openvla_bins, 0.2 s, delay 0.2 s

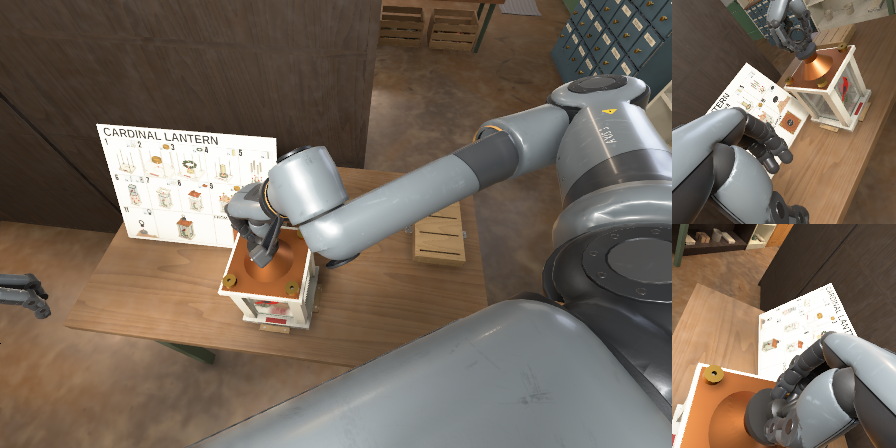R -131 23 535, -1 54 84, -84 -46 29, 16, tips 16 27 124, 25 59 124, 6 60 125, -14 43 56. L -434 136 417, 0 55 84, -60 67 -44, 45, tips 17 -16 123, 26 -77 125, 6 -77 125, -13 -40 66. Base. Head -23 57. Camera 1592, 0 -54 -84

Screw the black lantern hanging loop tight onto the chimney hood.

129 128 129 128 162 179 2 128 128 128 128 128 128 128 128 128 128 128 128 128 128 128 128 128 128 118 128 128 128 128 128 128 128 128 128 128 128 128 128 128 128 128 128
